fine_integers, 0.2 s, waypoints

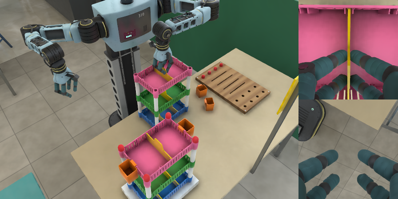R 234 -448 325, 0 1 -100, 55 -84 0, 23, tips 19 -20 131, 19 20 131, -19 20 131, -19 -20 131. L 368 -3 325, 0 1 -100, -12 99 1, 0, tips 19 9 131, 19 -8 131, -19 -8 131, -19 9 131. Base. Camera 1152 -543 1144, -59 34 -74, 54 84 -5
23402,-44849,32529,-30044,-8995,-21,2346,1857,-1997,13055,1857,1969,13075,-1857,1991,13080,-1857,-1994,13098,36812,-283,32508,1945,-31335,-129,0,1869,856,13064,1857,-760,13115,-1857,-752,13092,-1857,868,13059,0,0,0

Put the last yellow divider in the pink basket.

23416,-44817,32538,-30054,-9000,-19,2373,1857,-1989,13051,1857,1980,13077,-1857,2002,13082,-1857,-2042,13112,36812,-287,32515,1947,-31338,-135,823,1869,1356,13064,1857,-1260,13115,-1857,-1252,13091,-1857,1368,13059,16,-38,5
